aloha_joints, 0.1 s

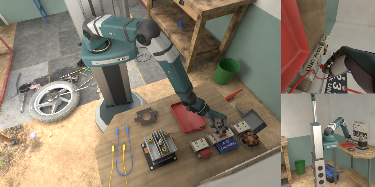R joints -44 68 78 -34 -63, 624 518 883, 83 6 -55, 0 99 11, 0, tips 15 38 124, 17 58 127, 6 45 63. Torso joints 695. Base. Camera 824 123 1631, -57 6 -82, 18 98 -5
[-0.773, 1.189, 1.358, -0.599, -1.101, 0.00, 0.015, 0.038, 0.124, 0.017, 0.058, 0.127, 0.006, 0.045, 0.063, 0.695, 0.000, 0.000, 0.000]

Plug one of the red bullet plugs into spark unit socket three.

[-0.766, 1.156, 1.292, -0.342, -0.913, 0.00, 0.017, 0.046, 0.122, 0.017, 0.048, 0.124, 0.006, 0.045, 0.063, 0.695, 0.000, 0.000, 0.000]
